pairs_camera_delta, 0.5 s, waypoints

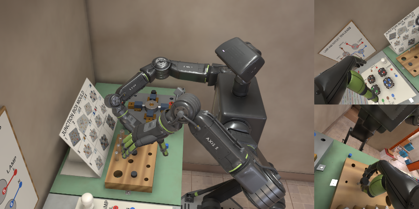R -103 157 1481, -3 77 63, 91 29 -31, 20, tips 15 29 124, 24 63 125, 7 65 125, -10 42 57, -22 42 52. L -34 142 934, -3 77 64, 99 8 -6, 96, tips 15 12 123, 21 -106 124, 4 -106 125, -13 -107 122, -28 -104 102. Base. Camera 1173, 3 -77 -63

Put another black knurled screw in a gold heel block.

R: position x=+31 y=-92 z=+34 rotation rx=+0.4 ry=-10.2 rz=-8.6 grip=-15 thumb thumb_x=+2 thumb_y=+22 thumb_z=-7 index index_x=-2 index_y=-11 index_z=-4 middle middle_x=-1 middle_y=-12 middle_z=-4 ring ring_x=+0 ring_y=+1 ring_z=-1 little little_x=+0 little_y=+0 little_z=+0 | L: position x=+0 y=+0 z=+0 | base forward=+0 left=+0 turn_left=+0.0
